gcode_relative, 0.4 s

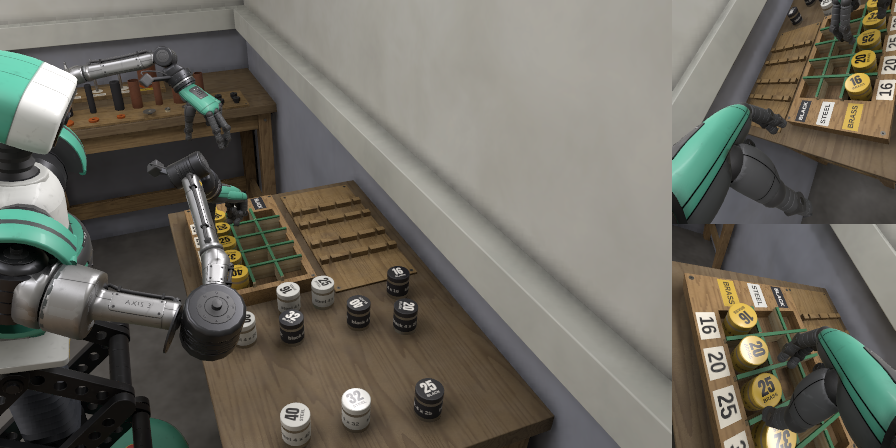R 407 86 958, 0 1 -100, 71 71 0, 57, tips 15 11 125, 24 82 126, 6 82 126, -10 40 66, -22 39 59. L 426 392 1040, -2 0 -100, -71 70 1, 93, tips 15 7 124, 24 -101 126, 7 -101 125, -10 -40 66, -21 -39 60. Base. Camera 280 -1004 1642, 29 80 -54, 94 -34 -1

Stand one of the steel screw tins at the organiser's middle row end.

T1 G91 G1 X2.1 Y-94.4 Z-0.1 A-0.1 B-0.1 C0.2 S56.8
